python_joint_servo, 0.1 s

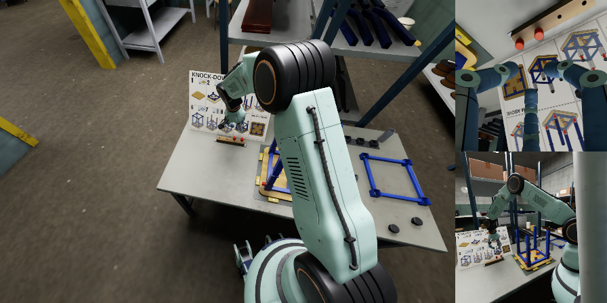R joints -8 40 86 -21 42 18, 581 28 155, 14 -20 -97, 99 10 12, 35, tips 0 -26 146, 22 13 146, -22 13 147. Torso joints 267. Base. Camera 42 195 783, 54 -12 -84, -21 -98 0
arm.servo_j([-0.138, 0.699, 1.497, -0.370, 0.725, 0.313])
arm.gripper.move(0.035)
arm.move_thumb(0.000, -0.026, 0.146)
arm.move_index(0.022, 0.013, 0.146)
arm.move_middle(-0.022, 0.013, 0.147)
torso.move(0.267)
base.move(0.000, 0.000, 0.000)

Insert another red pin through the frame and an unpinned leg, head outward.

arm.servo_j([-0.145, 0.785, 1.468, -0.397, 0.667, 0.355])
arm.gripper.move(0.036)
